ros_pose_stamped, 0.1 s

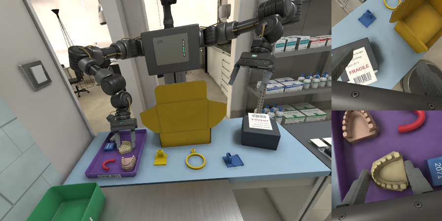R 637 -248 24, 50 0 -87, -1 -100 0, 60. L 577 275 225, 31 -44 -84, -82 -58 0, 110. Base. Camera 1136 12 464, -87 -10 -49, -3 99 -14
right_pose: {position: {x: 0.6367, y: -0.2481, z: 0.0237}, orientation: {x: -0.966, y: 0.004, z: -0.258, w: 0.000}}
right_gripper: {position: 0.0596}
left_pose: {position: {x: 0.5772, y: 0.2748, z: 0.2249}, orientation: {x: 0.852, y: -0.441, z: 0.251, w: 0.131}}
left_gripper: {position: 0.1100}
base: {forward: 0.0000, left: 0.0000, turn_left: 0.000}

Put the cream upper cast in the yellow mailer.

right_pose: {position: {x: 0.6369, y: -0.2481, z: 0.0336}, orientation: {x: -0.966, y: 0.004, z: -0.258, w: 0.001}}
right_gripper: {position: 0.0560}
left_pose: {position: {x: 0.5773, y: 0.2748, z: 0.2252}, orientation: {x: 0.852, y: -0.441, z: 0.251, w: 0.131}}
base: {forward: 0.0001, left: 0.0000, turn_left: 0.000}
